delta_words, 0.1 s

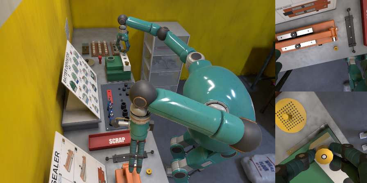R -69 721 1379, 1 100 1, 93 -1 -37, 22, tips 0 -17 146, 12 22 147, -12 22 147. L 35 561 392, 0 100 0, 8 0 100, 126, tips 0 75 145, 12 -74 147, -12 -74 147. Base. Camera 862, 4 63 78, 100 -7 0

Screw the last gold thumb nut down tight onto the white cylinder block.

R right 1 cw 20 close 16t500504500i500499499m500499499 L right 0 B500500500
